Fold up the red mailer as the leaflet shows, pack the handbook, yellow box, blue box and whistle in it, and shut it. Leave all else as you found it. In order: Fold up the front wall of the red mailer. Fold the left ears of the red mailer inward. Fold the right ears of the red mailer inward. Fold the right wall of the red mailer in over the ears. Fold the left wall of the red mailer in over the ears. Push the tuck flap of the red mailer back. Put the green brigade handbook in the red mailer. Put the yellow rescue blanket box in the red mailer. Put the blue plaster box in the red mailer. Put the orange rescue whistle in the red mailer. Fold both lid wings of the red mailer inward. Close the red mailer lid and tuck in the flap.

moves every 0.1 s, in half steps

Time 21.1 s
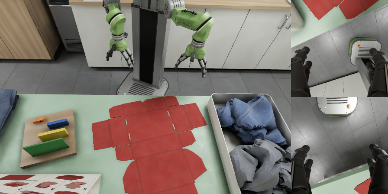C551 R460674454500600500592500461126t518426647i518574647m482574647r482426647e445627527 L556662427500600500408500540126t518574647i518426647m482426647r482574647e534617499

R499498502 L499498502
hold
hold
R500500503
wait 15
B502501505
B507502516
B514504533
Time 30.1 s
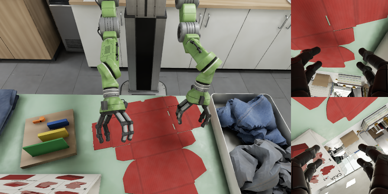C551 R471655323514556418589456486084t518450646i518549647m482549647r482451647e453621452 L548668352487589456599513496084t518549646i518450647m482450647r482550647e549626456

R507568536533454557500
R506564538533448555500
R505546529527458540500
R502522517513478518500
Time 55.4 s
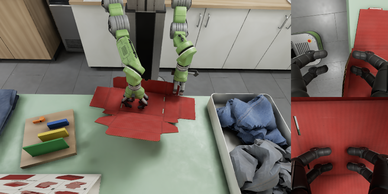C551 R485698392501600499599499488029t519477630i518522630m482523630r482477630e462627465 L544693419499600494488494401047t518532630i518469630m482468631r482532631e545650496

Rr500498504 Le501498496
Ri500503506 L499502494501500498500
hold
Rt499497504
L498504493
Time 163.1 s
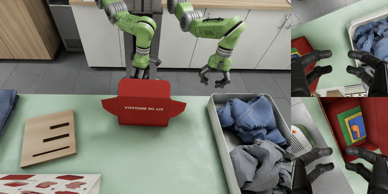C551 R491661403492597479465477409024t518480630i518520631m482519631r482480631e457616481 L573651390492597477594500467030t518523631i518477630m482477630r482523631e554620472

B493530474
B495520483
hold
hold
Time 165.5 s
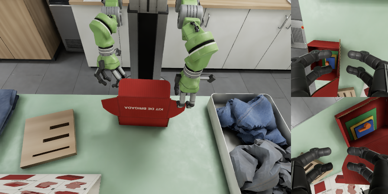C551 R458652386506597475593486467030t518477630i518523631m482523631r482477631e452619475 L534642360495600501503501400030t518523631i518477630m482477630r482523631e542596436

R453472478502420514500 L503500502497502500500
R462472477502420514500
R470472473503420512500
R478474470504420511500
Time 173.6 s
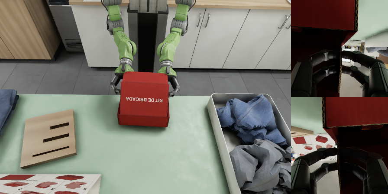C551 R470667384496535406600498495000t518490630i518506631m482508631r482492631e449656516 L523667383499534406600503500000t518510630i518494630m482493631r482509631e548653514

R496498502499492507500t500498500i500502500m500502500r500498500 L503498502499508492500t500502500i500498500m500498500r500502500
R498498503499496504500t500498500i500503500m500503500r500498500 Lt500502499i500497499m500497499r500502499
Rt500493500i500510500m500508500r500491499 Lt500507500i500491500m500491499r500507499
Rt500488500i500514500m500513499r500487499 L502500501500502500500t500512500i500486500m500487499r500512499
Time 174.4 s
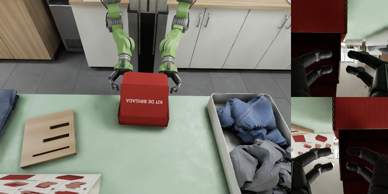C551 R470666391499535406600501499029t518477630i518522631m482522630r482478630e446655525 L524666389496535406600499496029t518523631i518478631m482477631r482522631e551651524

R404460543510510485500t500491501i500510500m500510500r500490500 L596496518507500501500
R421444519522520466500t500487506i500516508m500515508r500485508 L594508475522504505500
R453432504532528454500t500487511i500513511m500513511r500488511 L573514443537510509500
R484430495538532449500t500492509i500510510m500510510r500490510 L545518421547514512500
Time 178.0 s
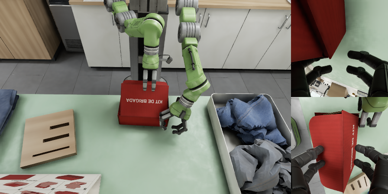C551 R502654389499596470497470405066t518459643i518541643m482541643r482458642e471623472 L525685350461585464592535482030t518523630i518477631m482477631r482523631e548623450

R498542486508500499500 Li500500499
R497536485
R499532489493500499500t500501500
R498530496484500500500r500503500
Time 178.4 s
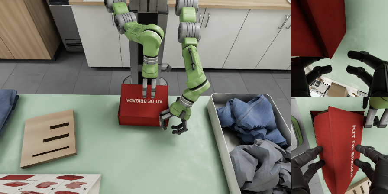C551 R502662386499596473497473404067t518458642i518541643m482541643r482458642e471625470 L525685350461585464592535482030t518523630i518477630m482477631r482523631e548623450

R499518502487500500500
Rt500502500
Li500499501
R498500499t500503501r500503501
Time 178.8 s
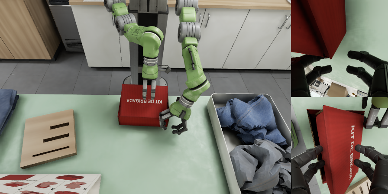C551 R502664386499595468497468405067t518458642i518541643m482541643r482458642e470628472 L525685350461585464592535482030t518523630i518477630m482477631r482523631e548623450

hold
hold
Rr500503500
R499502502497500500500t500502500
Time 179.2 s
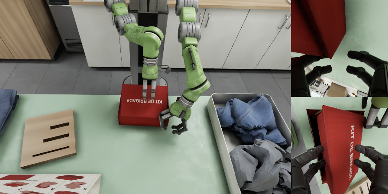C551 R502664386499595468497468405066t518459643i518541643m482541643r482459643e470628472 L525685350461585464592535482030t518523630i518477631m482477631r482523631e548623450

R499510502490500500500
R499520504483498499500t500502499r500502500
R498524509482498501500
R498522512484500500500
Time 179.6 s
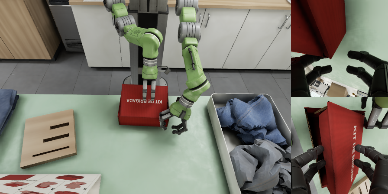C551 R502668386499592461498461408065t518460642i518541643m482541643r482460643e468632477 L525685350461585464592535482030t518523630i518477631m482477631r482523631e548623450

R499518514494500501500r500501500
R499516514504500501500t501500500
R499514514514500501500
R499512517521500499500 L499498502498500499500
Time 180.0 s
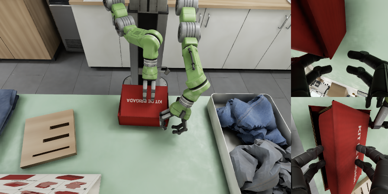C551 R502671389499592462498462408068t519459642i518543643m482543643r482459643e468634479 L525685350461585464592535482030t518523630i518477631m482477631r482523631e548623450

R498510519530500498500t500501500i500497500m500497500
R499508520534500499500m500496500r500501499
R499508517538500500500i500495500m500495500
R499508514540500498500t499499500i500495500m500495500r500499500
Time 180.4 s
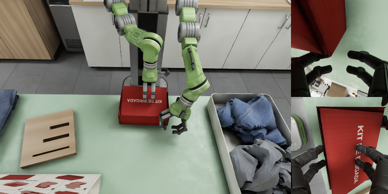C551 R502672392500598479497479402067t519460642i518543643m482544643r482460642e470627472 L525685350461585463592534482030t518523630i518477631m482477631r482523631e548623450

R498510512537500499500m500495500e511464445
R498512509531500499500e512470450
R498514506526500500500i500497500m500496500e508474458
R498508506518500499500m500496500e506476467 L507490503t500504500i500497500m500497500r500503500
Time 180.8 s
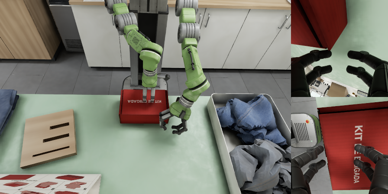C551 R502675394500600505497505400065t518459642i518540643m482540642r482459643e472620462 L525685350461585463592534482030t518523630i518477631m482477631r482523631e548624450

R498508506511500499500m500497500e503484480 L542470505502500497500t500509500i500491500m500491500r500509500e505496497
R496496505503500500500 L572444512502498494500
R494464508486498502500i500499500m500501500 L577428536503494487500t500505501
R488432508473496502500 L562426563506490479500t500502500
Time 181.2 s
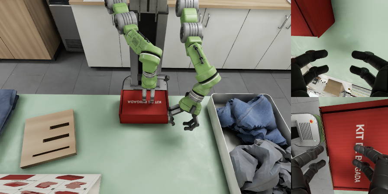C551 R502673395500600506498506400063t518459642i518539642m482538642r482459643e471619462 L537676352466587464594530484047t518531631i518469631m482469631r482531631e552624453

R468426515468488502500i500502500m500503500 L550424581509490476500
R445440520469480503500 L542428588510490475500
R427456521474474507500i500502500 L533436593509490476500
R421464519477470507500 L524444598507492475500
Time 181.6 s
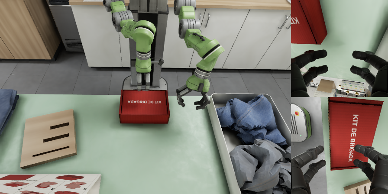C551 R492660398499599484511484402065t518459642i518540642m482540642r482459643e465625475 L547661370484593466599514493049t518532630i518468631m482468631r482532631e551626465

R418470519478470508500 L522450604507492475500
R418472522478470508500 L517456598507492478500
R420472523480470509500e468542543 L510472562e492478545
R427474521481474508500e470536537 L501490524e496476517
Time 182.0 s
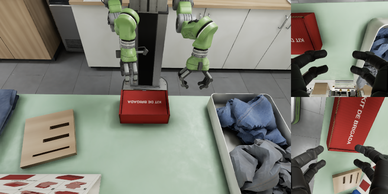C551 R475654401499595467533470411065t518459642i518540642m482541642r482459643e457633486 L552653388499595468600500498049t518532630i518468631m482468631r482532631e549625478

R456486511488484506500 Le499486502
L498502499501500498500
hold
R502498501
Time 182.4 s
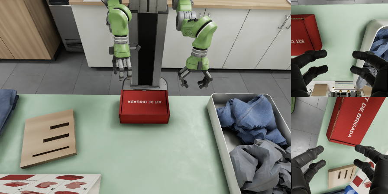C551 R470652402499593462540466415065t518459642i518540642m482541642r482459643e455636489 L551653388500595469600500498049t518532630i518468631m482468631r482532631e549624479

hold
hold
hold
hold
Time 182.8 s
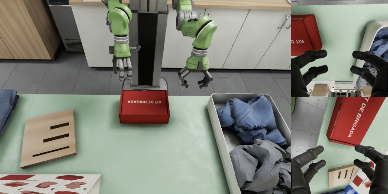C551 R470652403499593462540466415065t518459642i518540642m482541642r482459643e455635489 L552653388500595469600500498049t518532630i518468631m482468631r482532631e549624479

hold
hold
hold
hold
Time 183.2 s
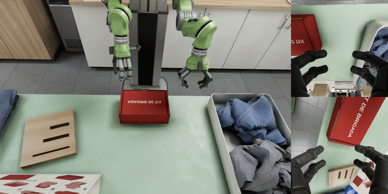C551 R470652402499593463540466415065t518459642i518540642m482541642r482459643e455635489 L552653388500595469600500498049t518532630i518468631m482468631r482532631e549624479

hold
hold
hold
hold
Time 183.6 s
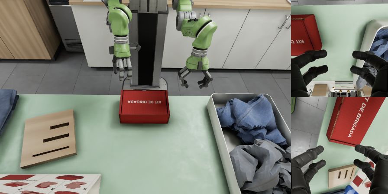C551 R470652402499593463540466415065t518459642i518540642m482541642r482459643e455635489 L552653388500595469600500498049t518532630i518468631m482468631r482532631e549624479

done
